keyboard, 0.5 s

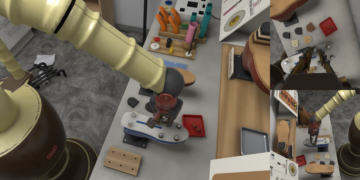R 105 664 337, 9 99 13, 83 0 -55, 28. Camera 854, -1 81 59, 100 1 0

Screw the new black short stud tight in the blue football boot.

> d5 r1 w7 k7 j4
